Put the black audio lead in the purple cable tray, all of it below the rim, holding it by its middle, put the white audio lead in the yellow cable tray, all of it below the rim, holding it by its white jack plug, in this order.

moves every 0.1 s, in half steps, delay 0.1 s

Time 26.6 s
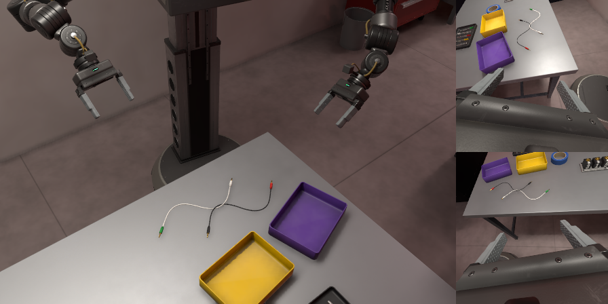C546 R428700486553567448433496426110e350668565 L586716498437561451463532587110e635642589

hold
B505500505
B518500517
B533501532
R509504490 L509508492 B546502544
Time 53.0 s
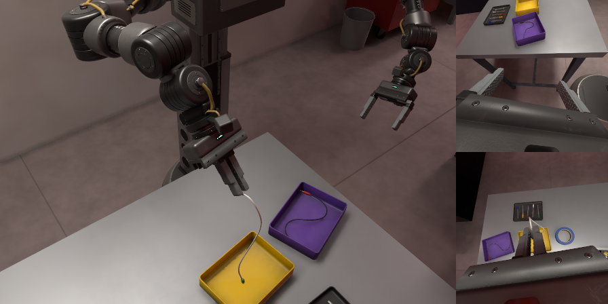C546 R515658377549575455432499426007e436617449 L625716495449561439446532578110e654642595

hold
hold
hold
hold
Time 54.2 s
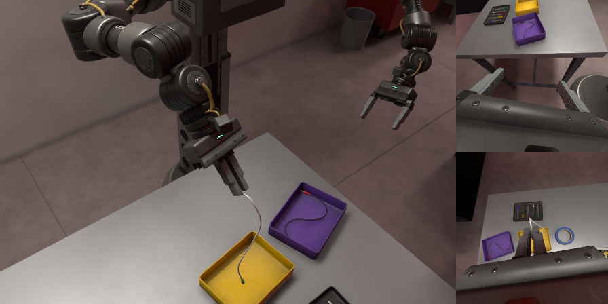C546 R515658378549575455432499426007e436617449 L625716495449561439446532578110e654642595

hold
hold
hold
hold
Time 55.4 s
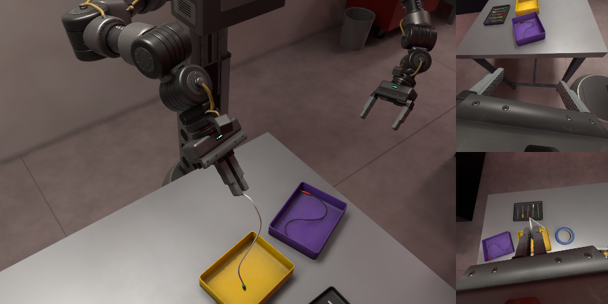C546 R515658378549575455432499426007e436617449 L625716495449561439446532578110e654642595

hold
hold
hold
hold
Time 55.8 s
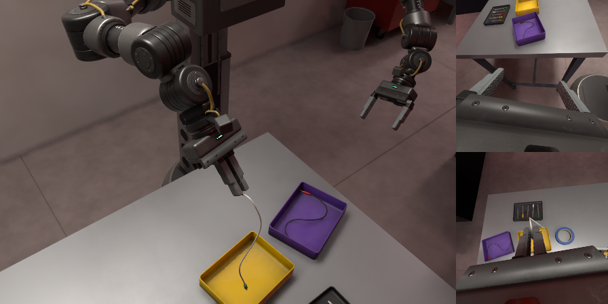C546 R515658378549575455432499426007e436617449 L625716495449561439446532578110e654642595

hold
hold
hold
hold
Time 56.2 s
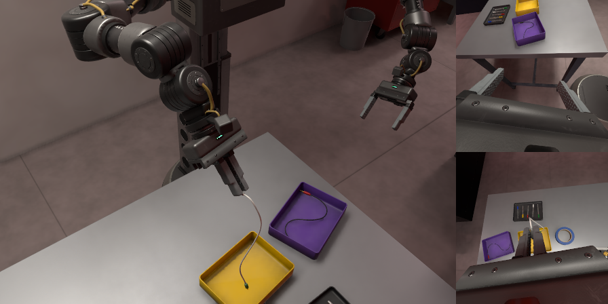C546 R515658378549575455432499426007e436617449 L625716495449561439446532578110e654642595

hold
hold
hold
hold
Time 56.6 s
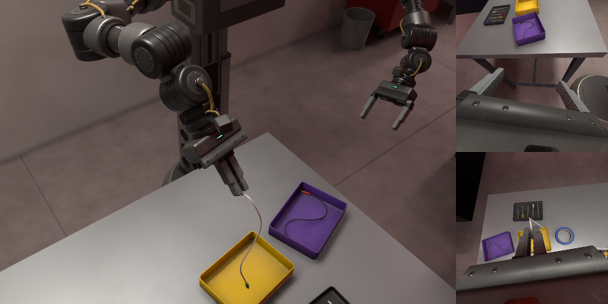C546 R515658378549575455432499426007e436617449 L625716495449561439446532578110e654642595

R500502500
R499520502
R500542504501502498500
R499570511503502499500
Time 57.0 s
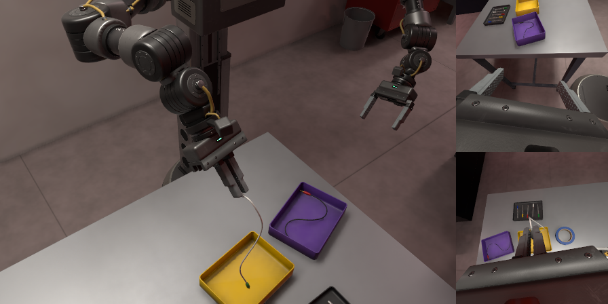C546 R515661378548575455432499426007e436618449 L625716496449560439446532578110e654642595

R495586522502502501500
R483574552502502501500
R471550582
R465538597502500501500
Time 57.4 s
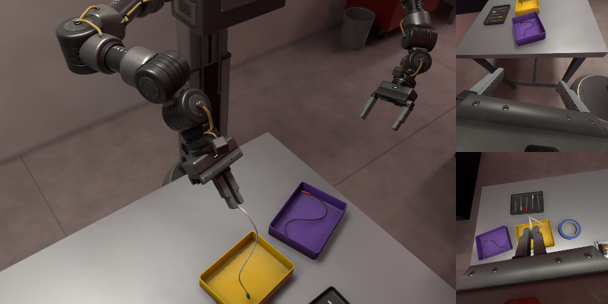C546 R512677385547576455431500428007e430625450 L625716495449561439446532578110e654642595

R467544594
R479568566
R495592534504498502500e484524507
R510606508e514528496
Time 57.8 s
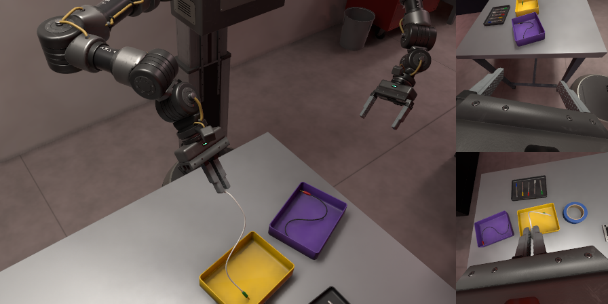C546 R507689402547576455431500428007e418630456 L625715496449560439446532578110e654642595

R520606493502500501500
R534600489502500501500
R547594489501500503500
R559588489501500503500
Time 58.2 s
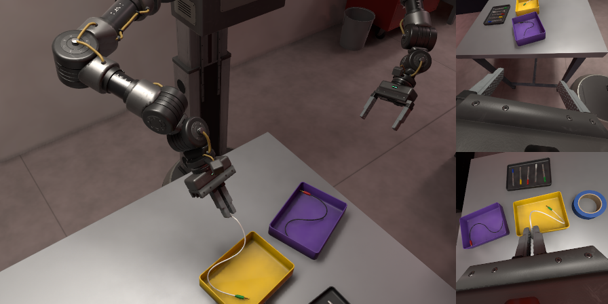C546 R512711401546578457431501427007e423637454 L625716495449561439446532578110e654642595

R566586488501500503500
R565586486501500503500
R558590486503500504500
R541592488
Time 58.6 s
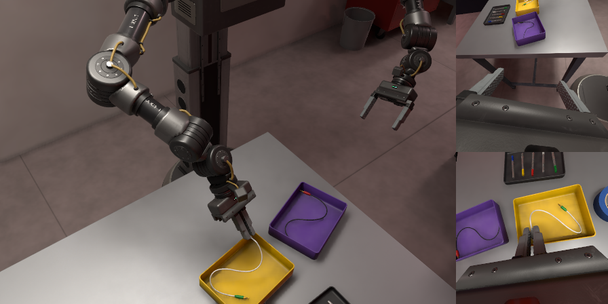C546 R525730398544580459431500427007e439648450 L625716495449561439446532578110e654642595

R524586490502502501500
R510568494
R504546497500500500500
R501522498
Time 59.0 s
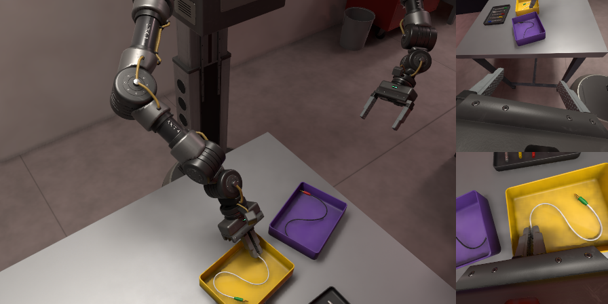C546 R530746396543581460431501428007e452658451 L625716495449561439446532578110e654642595

hold
hold
hold
hold
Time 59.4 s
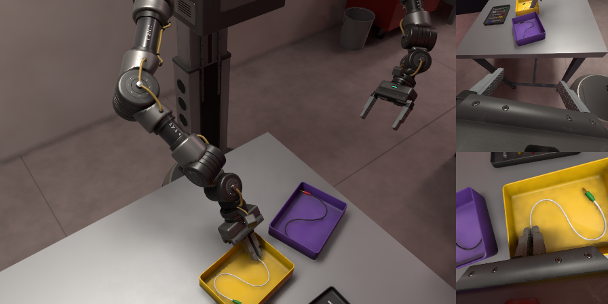C546 R530748396543581459431501428007e453660451 L625716496449561439446532578110e654642595

R500500500
hold
hold
hold
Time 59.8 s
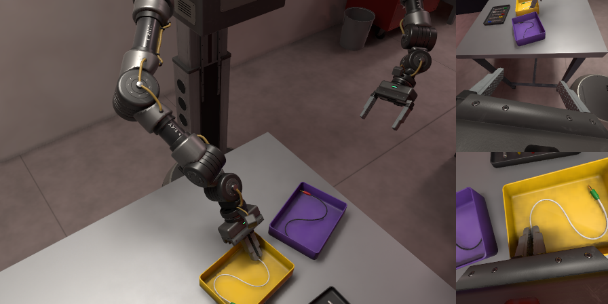C546 R530748396543581460431501428007e453660451 L625716495449561439446532578110e654642595

hold
hold
hold
hold
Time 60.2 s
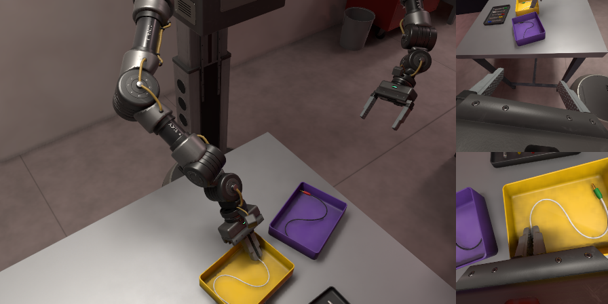C546 R530748396543581460431501428007e453660451 L625716495449561439446532578110e654642595

hold
hold
hold
hold
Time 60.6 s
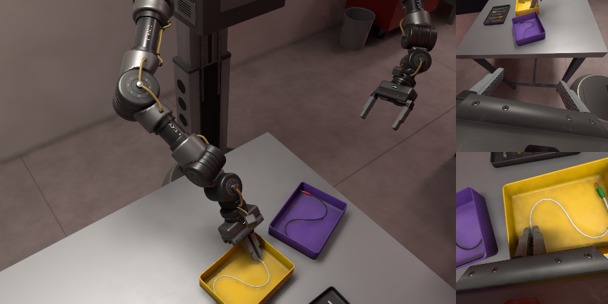C546 R530748396543581460431501428007e453660451 L625716495449561439446532578110e654642595

hold
hold
hold
hold
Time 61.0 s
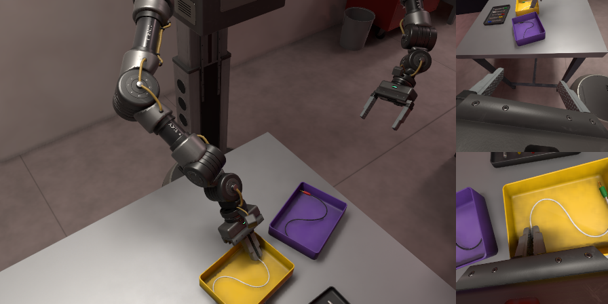C546 R530748396543581460431501428007e453660451 L625716495449561439446532578110e654642595

hold
hold
hold
R500500500499500502510
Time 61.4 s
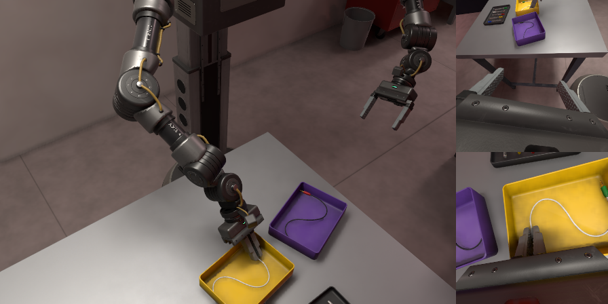C546 R530748396543581460431501428007e453660451 L625716495449561439446532578110e654642595

hold
R500500500500500500500
hold
R499498502
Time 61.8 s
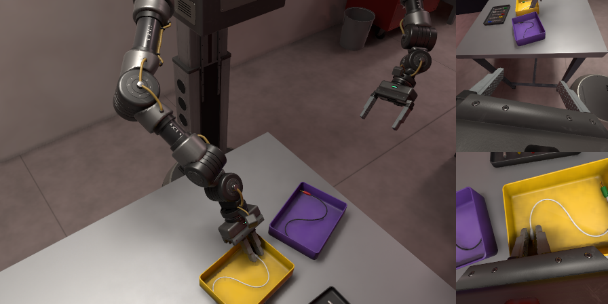C546 R530748396543581459431500428017e453660451 L625716495449561439446532578110e654642595

R499486502
R500468500
R500440500499500497500
R496416503497500496503e465450490
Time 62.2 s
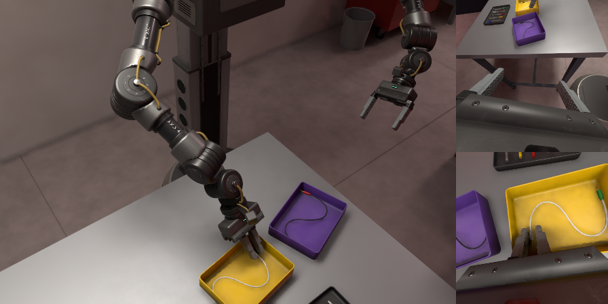C546 R530744396543581459431500428017e452658451 L625716495449561439446532578110e654642595

R484406512497504496500
R471406523496508498507
R454420534496512498500
R443432542497516496504
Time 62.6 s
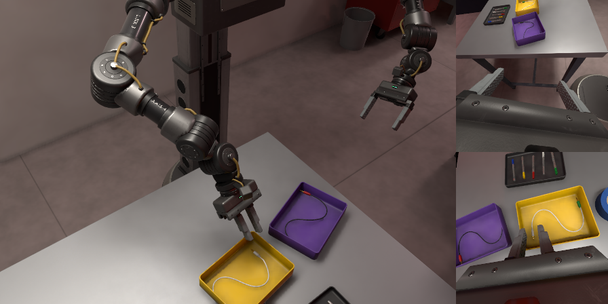C546 R526724399543578455428500430024e442648449 L625716496449560439446532578110e654642595

R435438548499518497500
R435442551498518499500
R445454543498516499500
R461468529500512500500
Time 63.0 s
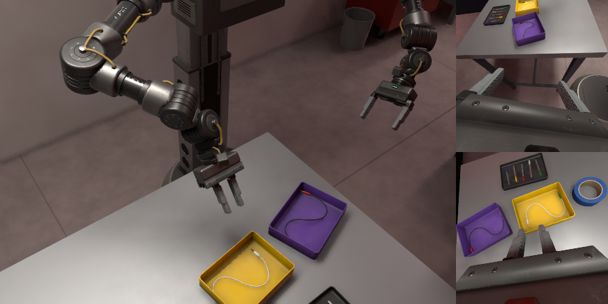C546 R512711410539577449420500440028e426641453 L625716495449560439446532578110e654642595

R478482515500506500500
R493494508500502500503
hold
hold
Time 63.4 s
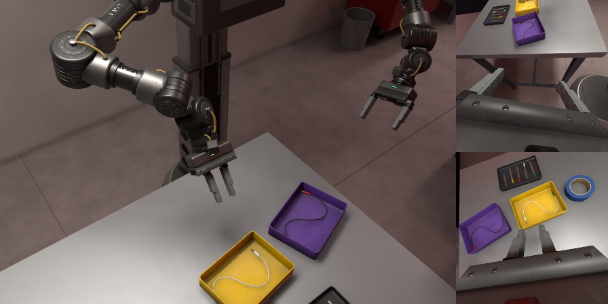C546 R509708413537576447417500443030e422639455 L625716495449561439446532578110e654642595

hold
R500500500
hold
hold
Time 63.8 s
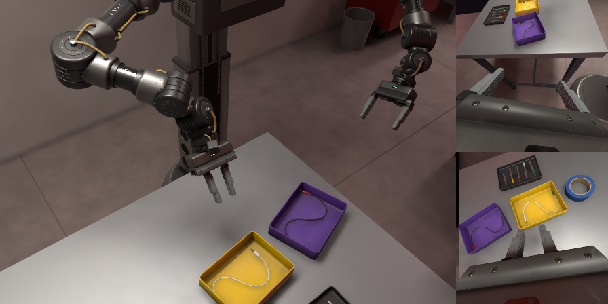C546 R509708413537576447417500444031e422639455 L625716496449561439446532578110e654642595

hold
hold
hold
hold
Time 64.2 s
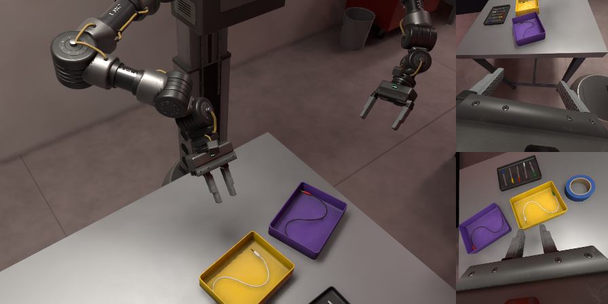C546 R509708413537576447417500444031e422639455 L625716495449561439446532578110e654642595

done
